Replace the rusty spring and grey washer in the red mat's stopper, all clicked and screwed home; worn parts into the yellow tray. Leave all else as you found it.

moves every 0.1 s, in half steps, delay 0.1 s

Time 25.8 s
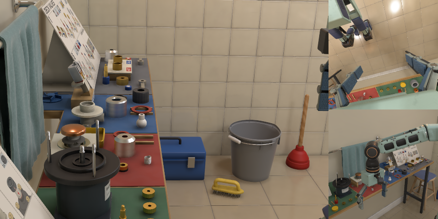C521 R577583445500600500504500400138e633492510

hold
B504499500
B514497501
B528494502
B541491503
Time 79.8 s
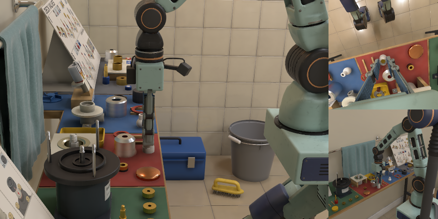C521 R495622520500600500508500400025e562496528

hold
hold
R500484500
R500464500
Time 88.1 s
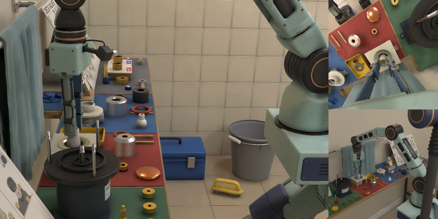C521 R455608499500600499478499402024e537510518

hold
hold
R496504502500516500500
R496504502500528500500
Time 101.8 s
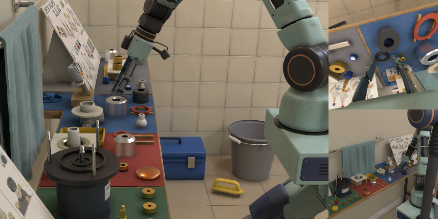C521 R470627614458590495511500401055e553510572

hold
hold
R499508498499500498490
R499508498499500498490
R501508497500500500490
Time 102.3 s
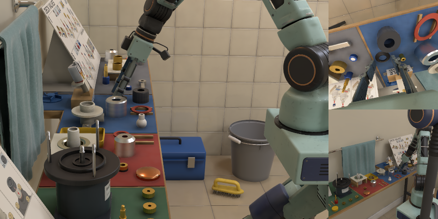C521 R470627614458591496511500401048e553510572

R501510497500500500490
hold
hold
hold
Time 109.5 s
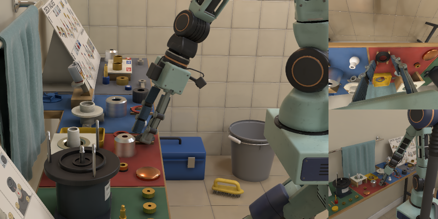C521 R492625535466593486538500407059e573493538

R502482499516476465500
R502486504523458460500
R500488504523442467500
R501490502519434479500
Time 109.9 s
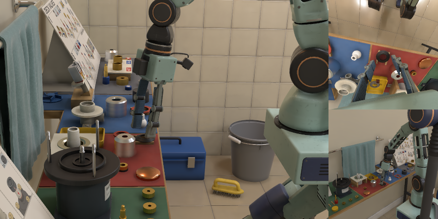C521 R492621535493600494567500426059e566495536

R501490502514426488500
R500490500510426492500
R500492500507424495500
R499496498504426498500
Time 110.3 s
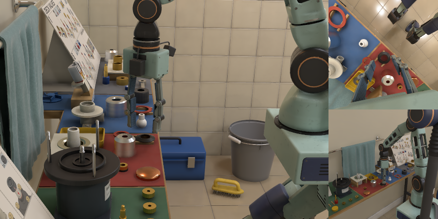C521 R493620535500600499594500467059e562496537

R499502498500434500500
R500508500500446500500
R500508500500468500500
R500502500500488500500
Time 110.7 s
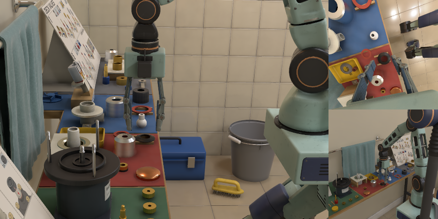C521 R492621535500600500600500506059e561496538

hold
hold
hold
R501510497
R505520496
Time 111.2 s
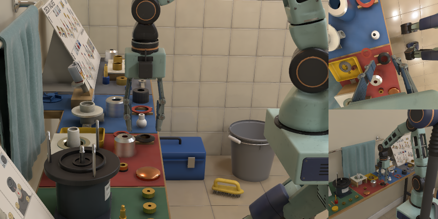C521 R492621535500600500600500507059e561496538

R503528497
R502528499
R500524500
R500520500
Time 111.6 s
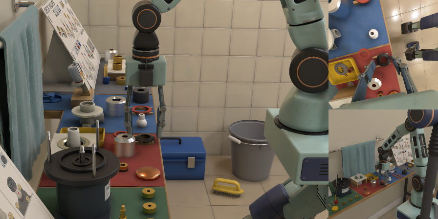C521 R493626535501600500600499507059e557498539

hold
hold
hold
hold
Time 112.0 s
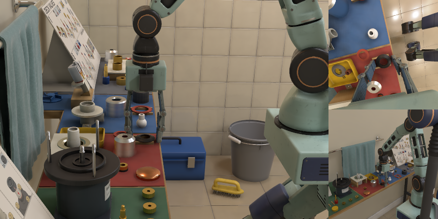C521 R493628535500600500600500507059e557498539

R500496500
R500492500500500500479
R500492500
hold
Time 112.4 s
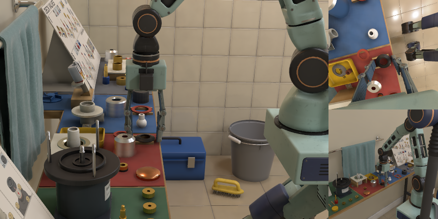C521 R493627535500600500600500507048e558498539

hold
hold
R500500500500500500497
hold
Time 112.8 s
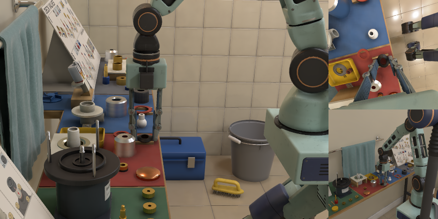C521 R493627535500600500600500507038e558498539

hold
R500490500
R500478500
R499460498
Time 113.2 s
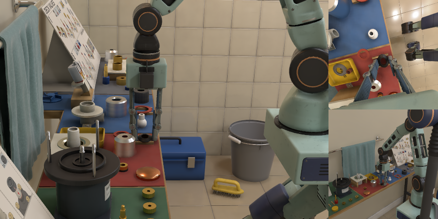C521 R493625535500600500600500507036e560497539

R500446500
R500428500
R494414496
R480412482
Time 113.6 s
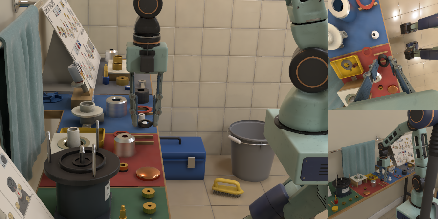C521 R493612535499600500600501507036e568494536

R465422467
R449450450
R435476436
R426494431
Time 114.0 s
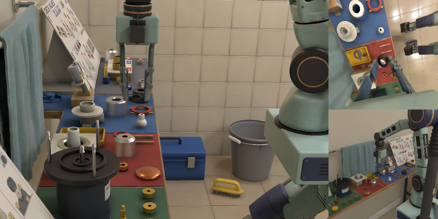C521 R484597526500600500600500507036e563495535

R426500431
R426500431
R428502430
R429504432
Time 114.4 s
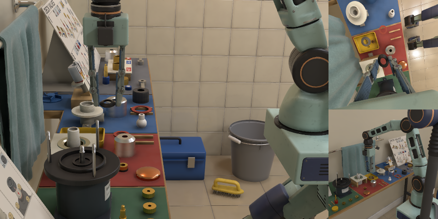C521 R468597511501600500600499507036e547503532

R437508442
R454514456
R471522471
R486526486
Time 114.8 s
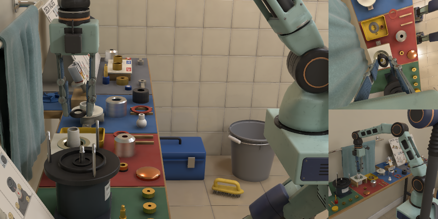C521 R455600499501600500600499507036e536510528

R497528497
R501518502
hold
hold
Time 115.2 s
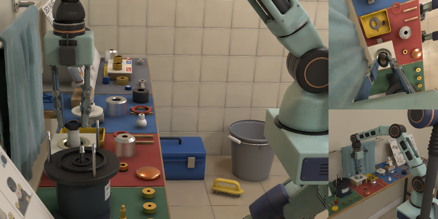C521 R455604499500600500600500507036e535511528

hold
hold
R499508498
R499516498
R499516498
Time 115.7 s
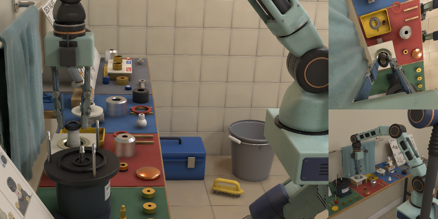C521 R455605499500600500600500507036e534511528

R500512500
R500510500
R501512502
R501514502
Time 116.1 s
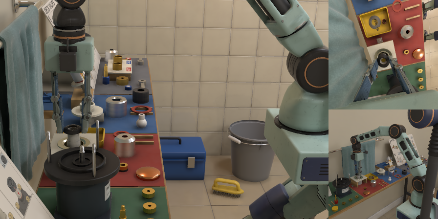C521 R455607499500600500600500507041e534512528

R501516502
hold
hold
hold
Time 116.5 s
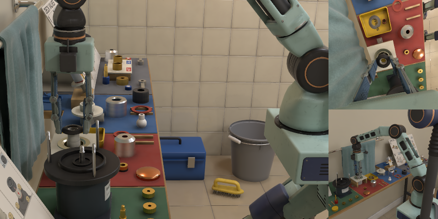C521 R455607499500600500600500507046e534512528

hold
R500510500
R500508500
R501506502
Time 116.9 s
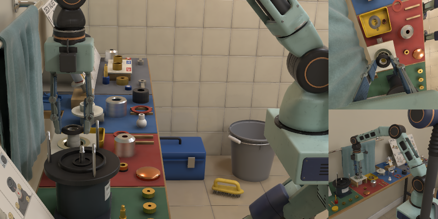C521 R455607499500600500600500507048e534512528

hold
hold
R498506501
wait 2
R499506498
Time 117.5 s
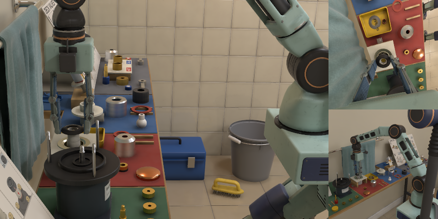C521 R455607499500600500600500507048e534512528

hold
R502506499
hold
R503506501
hold
R503506501
